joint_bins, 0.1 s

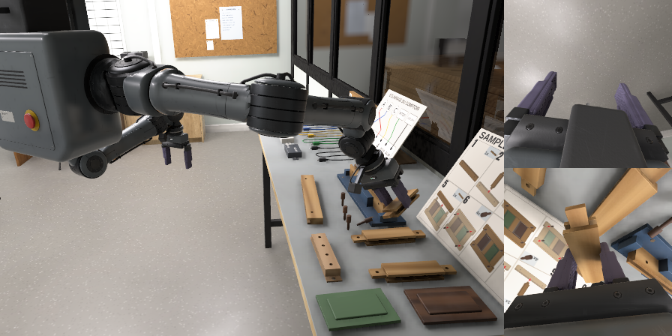R joints 102 97 -116 90 -54 -28 87, 391 -749 112, 29 -48 -83, 24 87 -42, 37. L joints 23 -9 -9 87 -14 -111 25, 532 102 35, 0 0 -100, 0 -100 0, 94. Torso joints 417. Base. Camera -568 -884 578, 80 47 -37, 50 -87 -4

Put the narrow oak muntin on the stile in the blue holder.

126 123 131 132 127 120 109 79 128 128 128 128 128 128 128 255 128 128 128 128
